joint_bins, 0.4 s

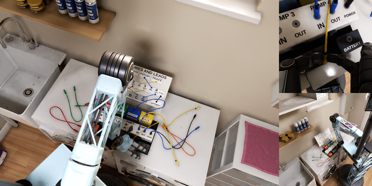R joints -23 64 0 141 26 -47 97, 461 74 47, 41 -18 -90, -14 -98 13, 4, tips 0 -15 157, 30 104 173, 0 12 159, -30 103 173. Torso joints 764. Base. Camera 169 -161 1401, 39 28 -88, 64 -76 5

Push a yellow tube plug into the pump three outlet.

128 122 128 131 129 130 127 0 128 128 128 128 127 128 128 128 128 128 126 128 128 128 128 128
